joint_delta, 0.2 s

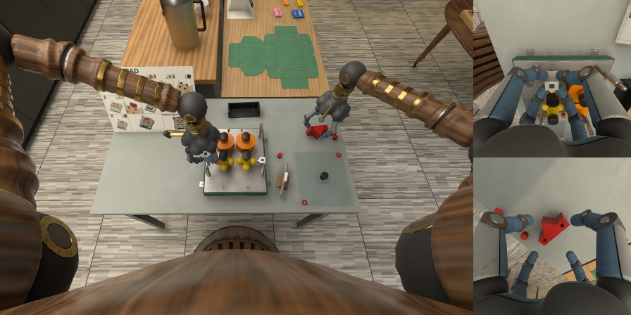R joints 62 69 -104 93 68 -78 30, 661 -389 89, 0 0 -100, 99 11 0, 104, tips 0 -62 179, 61 0 179, 0 62 179, -62 0 179. L joints 38 91 -123 127 70 -64 -41, 472 120 149, -1 0 -100, 71 70 0, 30, tips 0 24 178, 25 0 178, 0 -25 178, -24 0 179. Torso joints 466. Base. Head 0 64. Camera 101 -2 889, 43 0 -90, 0 -100 0

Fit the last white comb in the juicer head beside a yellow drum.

R501500500501500500500499t500501500i501500500m500500500r500500500 L496482486487476503507485t500493496i488500494m500511495r512501495 B500500500
